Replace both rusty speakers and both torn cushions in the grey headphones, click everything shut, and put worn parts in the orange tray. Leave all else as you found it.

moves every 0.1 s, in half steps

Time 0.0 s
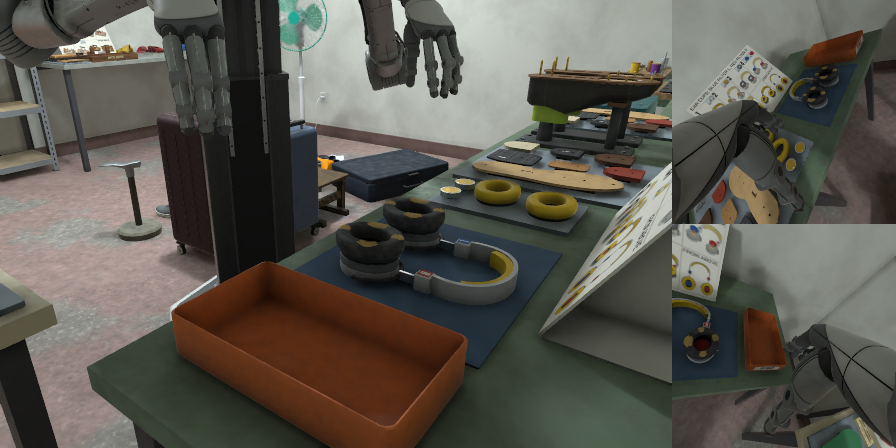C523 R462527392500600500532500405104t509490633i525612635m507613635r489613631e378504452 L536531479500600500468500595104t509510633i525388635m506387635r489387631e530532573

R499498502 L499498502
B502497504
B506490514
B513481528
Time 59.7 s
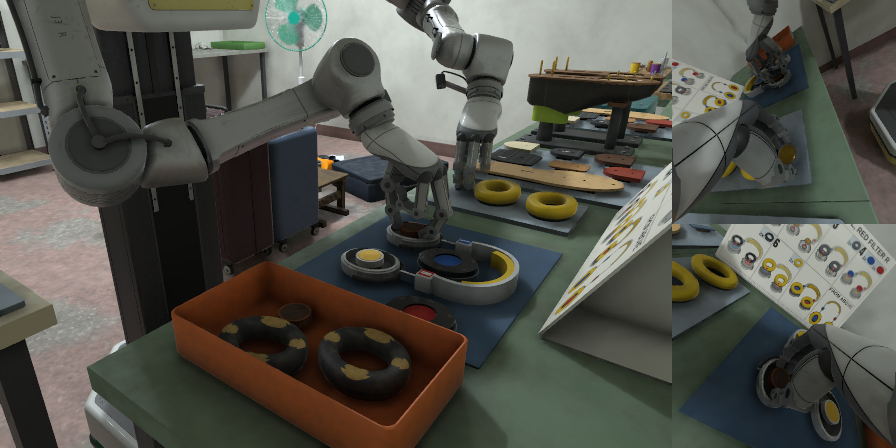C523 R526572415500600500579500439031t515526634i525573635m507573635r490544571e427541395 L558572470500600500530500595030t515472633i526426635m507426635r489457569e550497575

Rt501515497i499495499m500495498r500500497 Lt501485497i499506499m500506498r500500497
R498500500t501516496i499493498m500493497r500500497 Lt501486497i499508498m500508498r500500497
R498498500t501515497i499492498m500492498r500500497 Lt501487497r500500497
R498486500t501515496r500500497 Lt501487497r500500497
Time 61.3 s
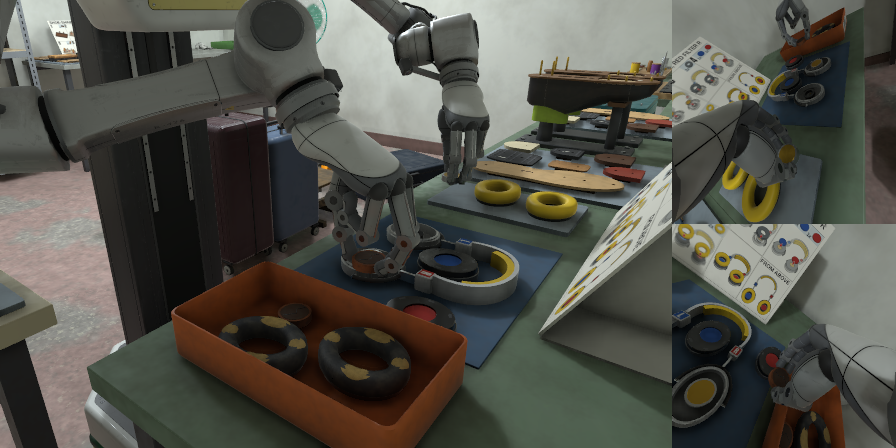C523 R505559365500600500579500439029t515528634i526573635m507573635r488547560e400527370 L546563450500600500487500599029t515472634i526427635m507426635r489454560e545514565

R456488402t500515496 L450500419500448498500t500486496
R456488400t500515496e450456465 L450502421500448498500t500486496
R458488401t500515496 L450502421500448498500t500486496
R461492406t500515496 L450502419500448498500t500486497
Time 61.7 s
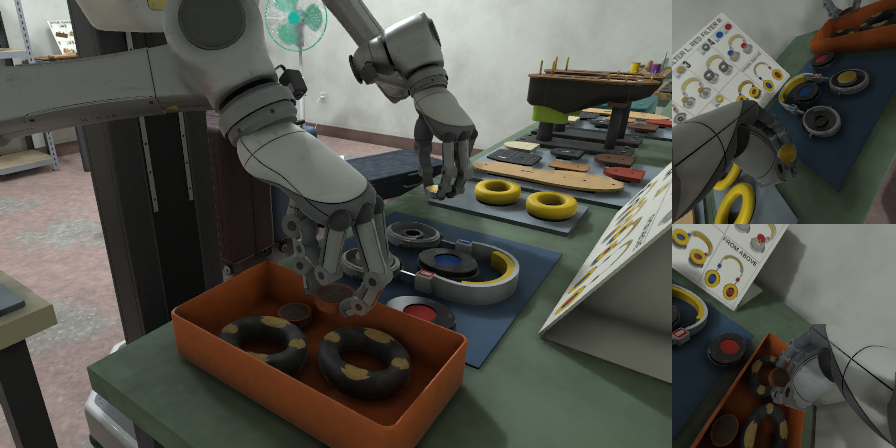C523 R496557344500600500579500439029t515528634i526573635m507573635r488547560e389518362 L536564433499600500450500587029t515472634i526426635m507426635r489454560e533533544

R466506416t500515496 L450502419500450498500t500486497
R477532446t500515496 L451502423501452498500t500486497
R488556476t500515496 L457504430501456498500t500486496
R495562495t500515496 L468512452500468498500t500486496
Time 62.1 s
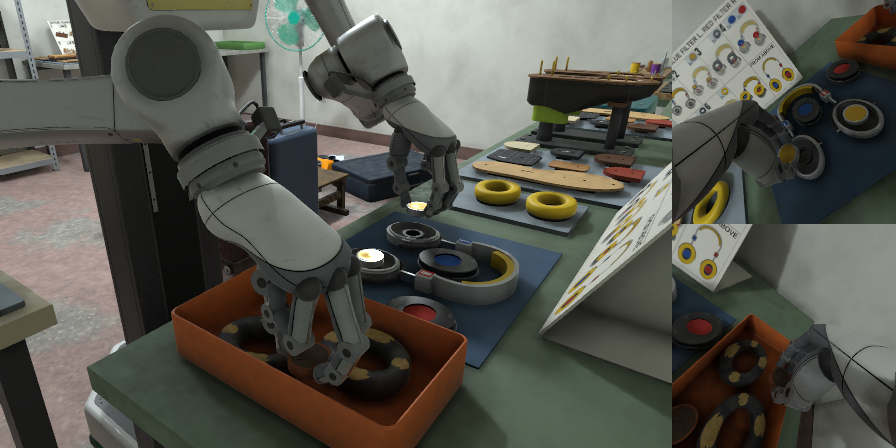C523 R492566333500600500579500439029t515528634i526573635m507573635r488547560e384516362 L527565417500600500424500565029t515472634i526426635m507426635r489454560e519543519

R500554502t500515496 L482518476500482498500t500486496
R501538506t500512497i499494498m499494498 L492514494t500486496
R499524506t500507498i500496499m500496499 Lt500486497
Rt500503500i500499500m500499500 Lt500486497
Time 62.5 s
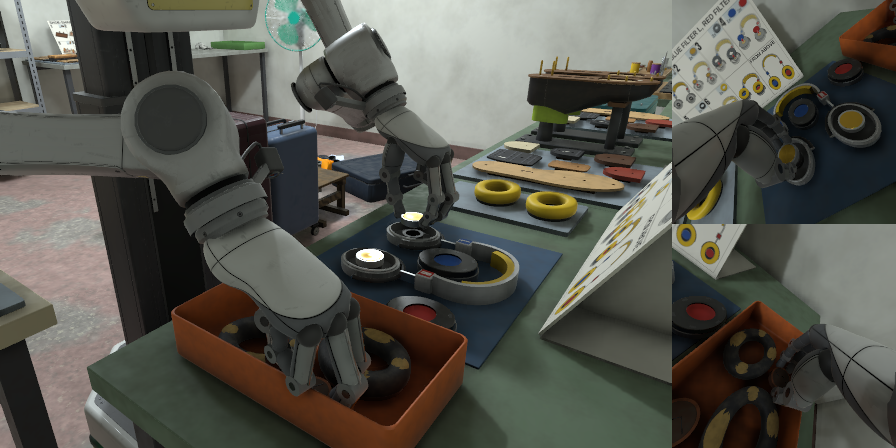C523 R492573333500600500579500439030t515527634i526573635m507573635r488547560e385521365 L525567415500600500421500561029t515472634i526427635m507426635r489454560e515544515

Rt500501500i500501500m501500500 Lt500486497
R500498502t500499500m500501500 Lt500486496
R500498502i500501500m500501500 Lt500486496
Rt500499500i500501500m500501500 Lt500486496
Rt500498500i500503500m500503500 Lt500486496
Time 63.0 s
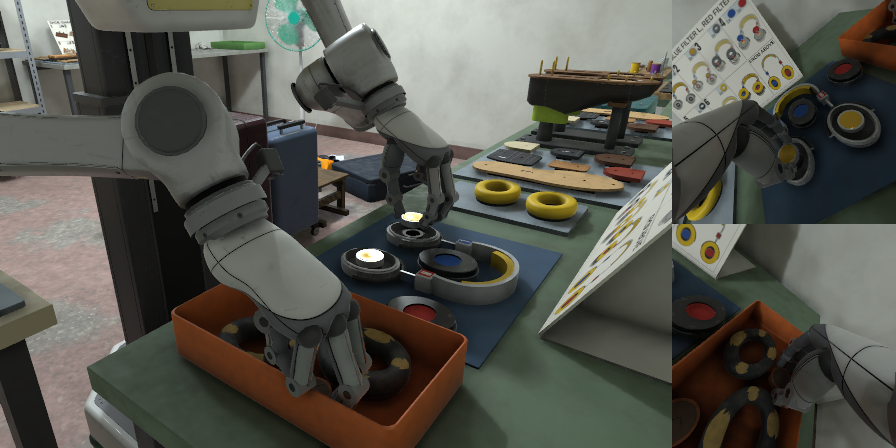C523 R492573333500600500579500439033t514526634i526575635m507575635r488547560e385521365 L525567415500600500421500562029t515472634i526426635m507426635r489454560e515544515

Rt499494500i500506500m500507500r500499503 Lt500486497
Rr501497506 Lt500486497
Ri500504500r501497507 Lt500486497
Rr500498507 Lt500486496
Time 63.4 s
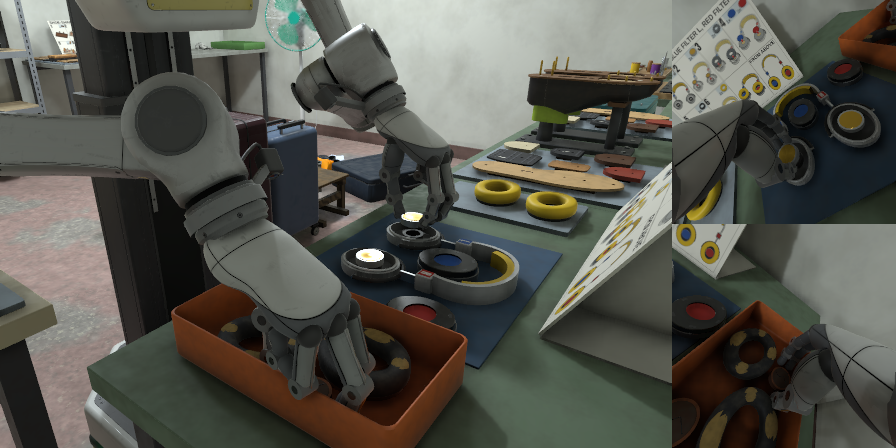C523 R492573333500600500579500439044t514521634i526580635m507581635r489544564e385521365 L525567415500600500421500562029t515472634i526427635m507426635r489454560e515544515

R501496504r500500505 Lt500486496
Rr500500503 L501498504t500486496
R501496504 Lt500486496
Rr500500501 Lt500486496
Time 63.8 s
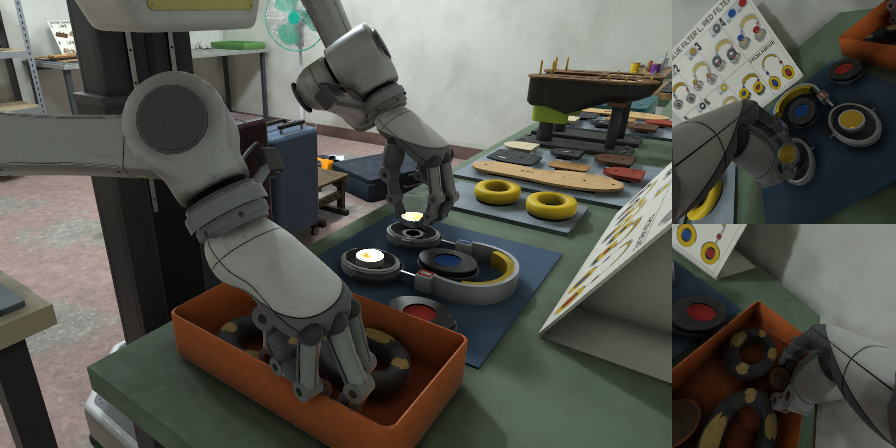C523 R493573334500600500579500439046t514520634i526582635m507582635r489543571e385521365 L526567415500600500421500562029t515472634i526426635m507426635r489454560e515544515

Lt500486497
Lt500486497
L500502502t500486497
L500508502500498500500t500486496
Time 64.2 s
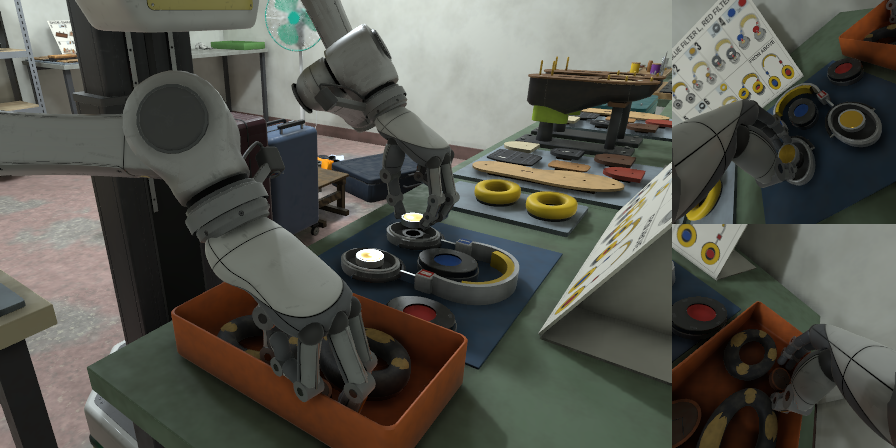C523 R493573334500600500579500439046t514520634i526582635m507582635r489544571e385521365 L526568415500600500421500561029t515472634i526427635m507426635r489454560e515544515

L499512502t500486496
L499512502t500486496
L499510502t500486496m500507497
L501508504t500486497
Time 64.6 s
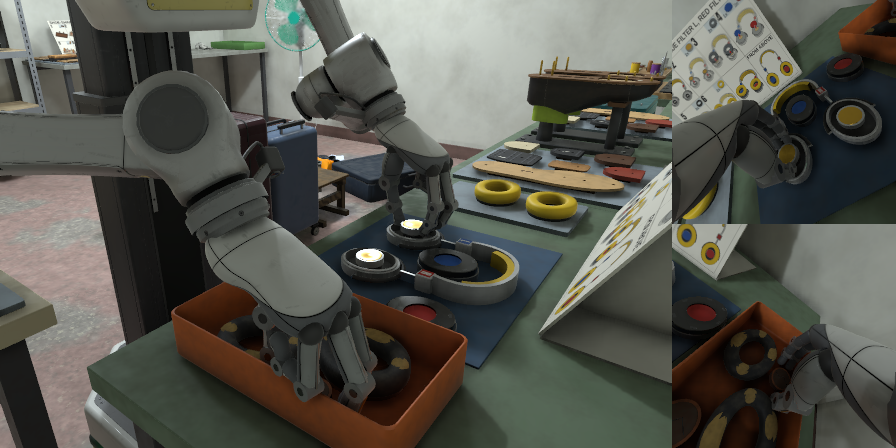C523 R493573334500600500579500439046t514520634i526582635m507582635r489544571e385521365 L525570415500600500421500561029t515472634i526427635m507426635r489454560e514545515

L500506502t500486497
Lt500486497
L499498502t500485496
Lt500485496
Lt500485496
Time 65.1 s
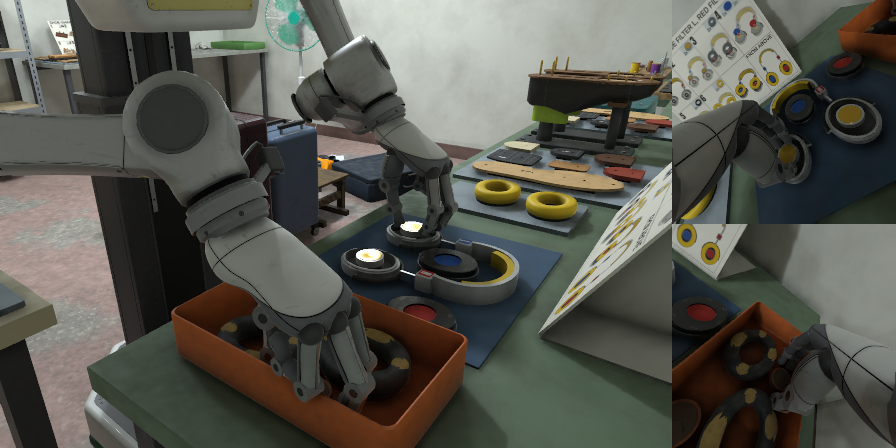C523 R493573334500600500579500439046t514520634i526582635m507582635r489544571e385521365 L525571415500600500421500561029t515472634i526427635m507426635r489454560e514545516

R500490502 Lt500493498i499503499m500503499
R500476502 Lt500501500i500501500m500501500
R499454502 L500496502i500499500m500499500
R499432504
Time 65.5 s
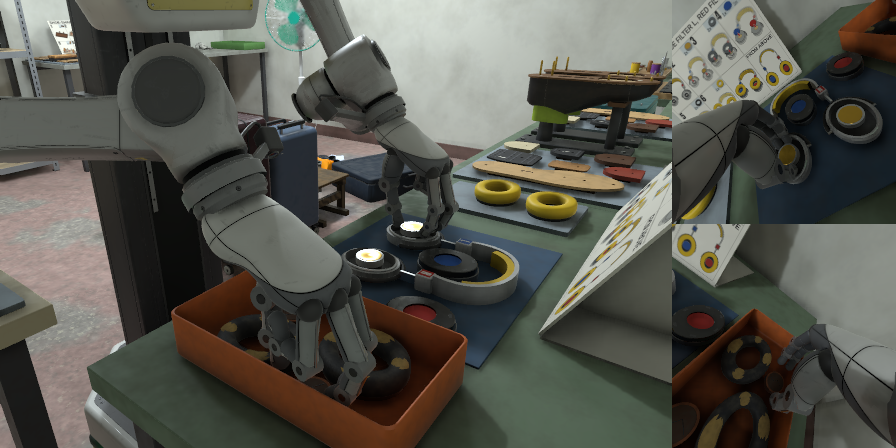C523 R492567334500600500579500439046t513520634i526582635m507582635r489544571e385519364 L526571415500600500421500561032t515474634i526426635m507425635r489454560e514545516

R510426516e509470475 Lt500500499i500499500m500499500
R525436535 L499496502t500501500i500498500m500499500
R541456560t499497500i500504500m500504500 L500490502t499505500i500495500m500495500
R556480581t499493500i500507500m500507500 L501478504t499508500i500492500m500492500r500502505e511492493
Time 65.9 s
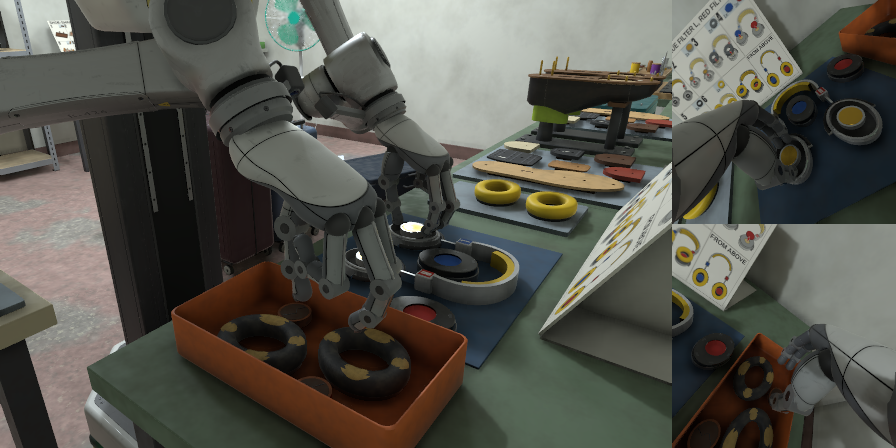C523 R499555343500600500579500439049t513518634i526584635m507584636r489544571e389516361 L526569415500600500421500561038t514477634i526422635m507422635r489454561e514545515

R563494592t498490500i500510500m500510500 L506468509500506500500t499507500r500501506
R565498593t498489500i500511500m500510500 L517466519500518500500r500501506
R563502594502500500500t498489500i500511500m500511500 L530474530500532502500r500501506
R565506593t498490500i500510500m500510500 L543484543500544502500t499504500i500496500m500496500
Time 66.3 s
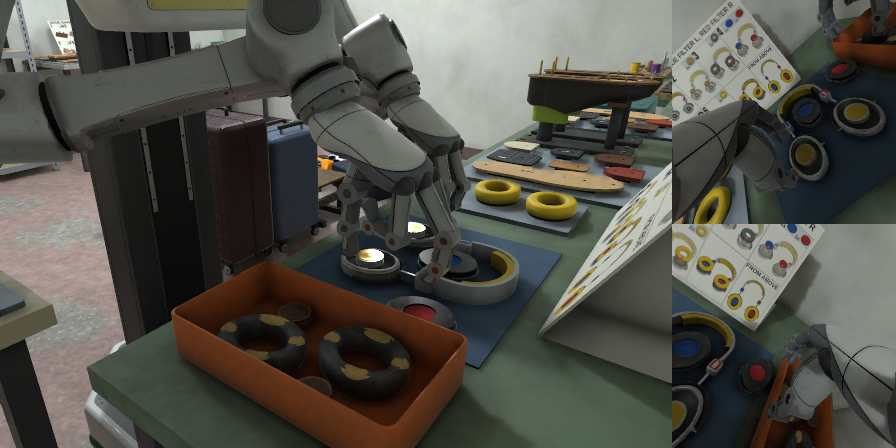C523 R513556362500600501579500439076t511505634i526597635m507597636r489544571e404523366 L530564420500600501432500574049t513482634i526417635m507417635r489456569e520542520

R563514592e576524533 L551490550498550500500t499507500i500493500m499493500r500501503
R563518592 L551494552498552500500t498509500i500490500m499490500
R561522590 L551494550499552502500t498510500i500489500m500489500r500500501
R558524587 L551492550500552502500t498511500i500489500m500489500
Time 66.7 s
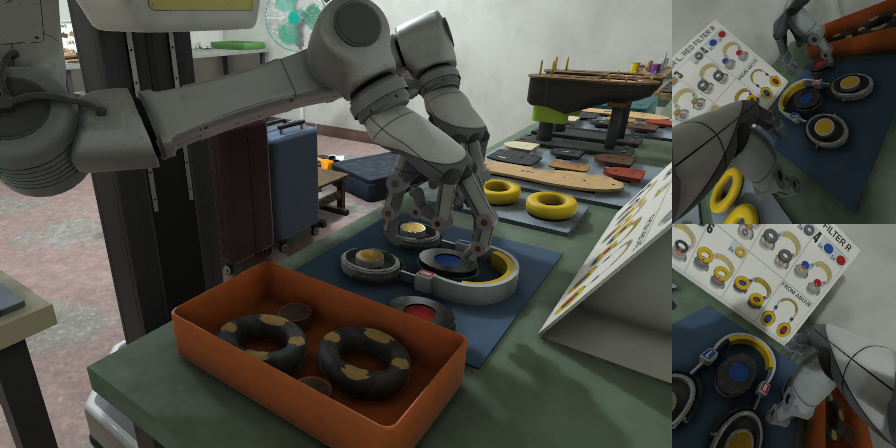C523 R527560382500600501579500439086t510500634i526602635m507602636r489544571e420529375 L541563430500600500465500594072t511493634i526405635m507405635r489456571e535533538

R551520574 L551492550500552500500t498511500i500489500m500489500
R538514555 L551494550499552502500t498511500i500489500m500489500
R520508532e526500516 L551494550499552502500t498511500m500489500
R505502513 L551492550499552502500i500495500m500493500
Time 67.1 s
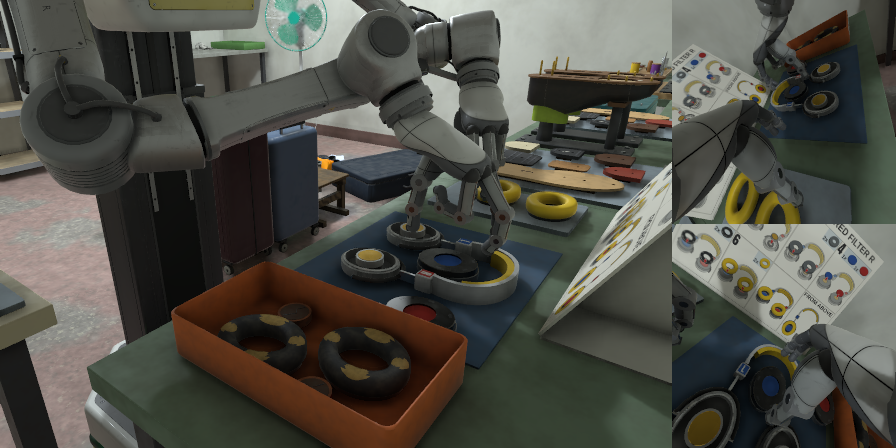C523 R534563392500600500579500439086t510500634i526602635m507602636r489544571e430531382 L552562441500600500504500600101t509508634i526392635m507391635r489456571e547516552

L550492548500550502500i500497500
L553492549500550502500
L552492547500550502500i500499500
L550492546500548500500
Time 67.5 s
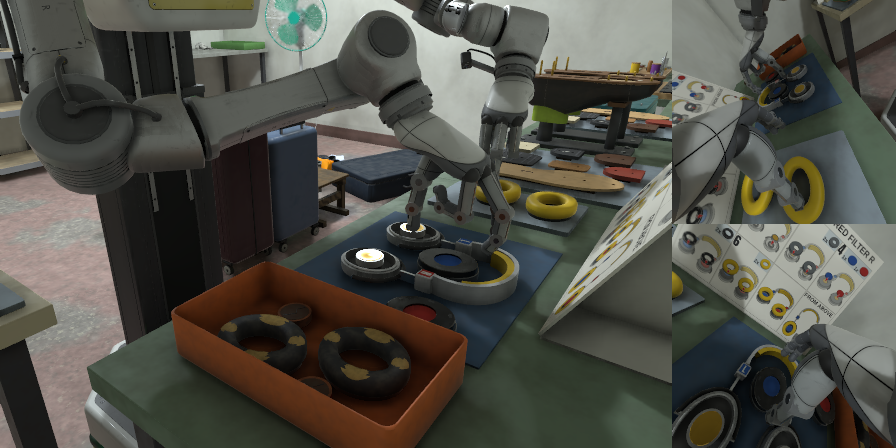C523 R534563392500600500579500439086t510500634i526602635m507602636r489544571e430531382 L562561450500600500536500593104t509509633i526389635m507389635r489456571e556499557

L540494538498542500500
L527494528499532502500
L516494517500520502500
L506496507
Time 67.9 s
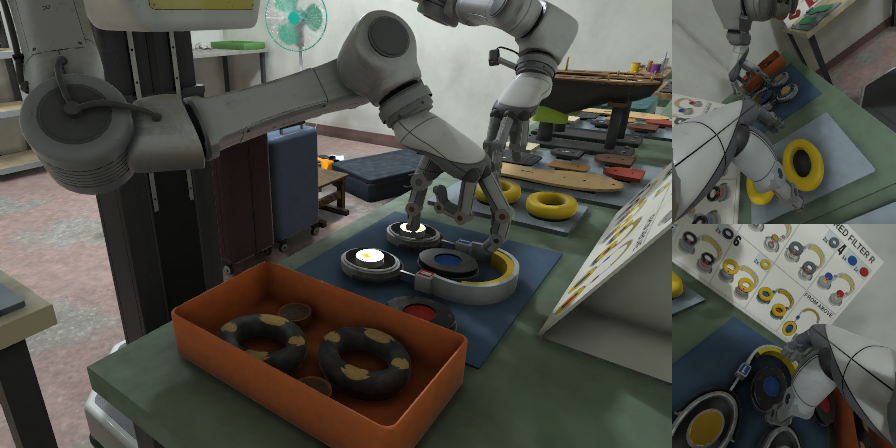C523 R534563392500600500579500439086t510500634i526602635m507602636r489544571e430531382 L569560456500600499558501581104t509509633i526389635m507389635r489456571e559494557

hold
hold
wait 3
R497500497 L498498499
L495498497
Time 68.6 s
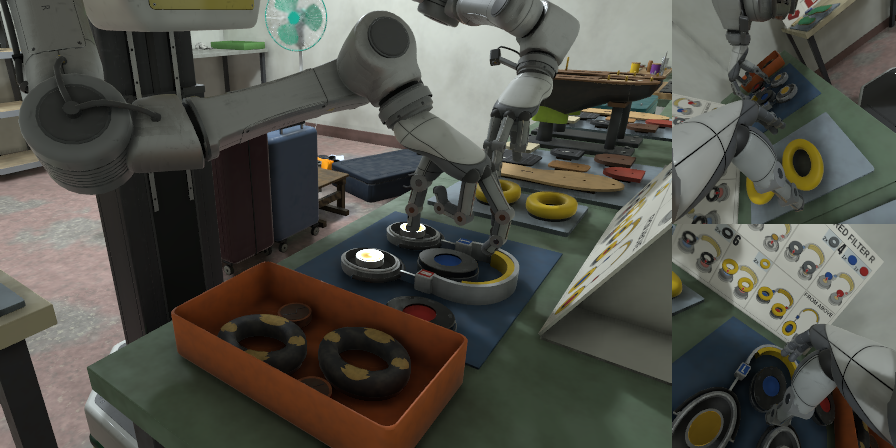C523 R534563391500600500579500439086t510500634i526602635m507602636r489544571e430531382 L569560456499600499558501582104t509509633i526389635m507389635r489456571e559494556

hold
R496498501
L498498500
R498500500 L498500500
